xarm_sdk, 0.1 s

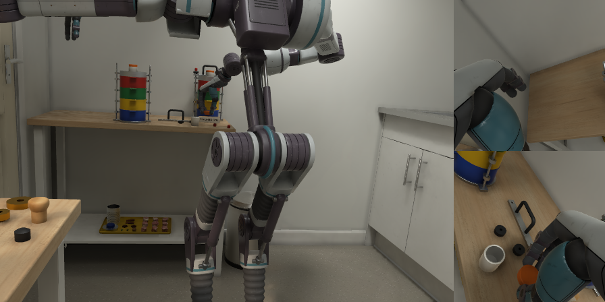R 626 -39 852, 0 0 -100, 82 57 0, 28, tips 21 33 153, 30 83 155, 6 81 154. L 573 548 1135, 0 0 -100, -98 -19 0, 119, tips 21 23 147, 30 -140 148, 6 -140 149. Base. Camera -1094 407 1023, 93 -30 -20, -29 -95 7
right.set_servo_cartesian([626.0, -38.8, 852.4, -179.9, 0.2, 124.5])
right.set_gripper_position(203)
right.move_thumb(21.2, 33.2, 153.3)
right.move_index(30.2, 82.8, 154.7)
right.move_middle(5.7, 81.3, 154.3)
left.set_servo_cartesian([572.6, 548.1, 1134.6, -179.9, 0.1, -79.1])
left.set_gripper_position(850)
left.move_thumb(21.3, 23.2, 146.5)
left.move_index(30.1, -139.6, 147.7)
left.move_middle(6.0, -139.9, 148.8)
base.move(0.0, 0.0, 0.0)

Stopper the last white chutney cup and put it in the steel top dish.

right.set_servo_cartesian([611.9, 10.5, 862.4, -179.9, 0.2, 125.0])
right.set_gripper_position(99)
right.move_thumb(23.0, 51.5, 148.7)
right.move_index(29.4, 71.3, 151.6)
right.move_middle(6.4, 75.8, 152.5)
left.set_servo_cartesian([572.1, 547.9, 1134.6, -179.9, 0.1, -79.1])
left.move_thumb(21.1, 23.0, 146.7)
left.move_index(30.2, -138.8, 148.0)
left.move_middle(6.0, -139.9, 148.7)
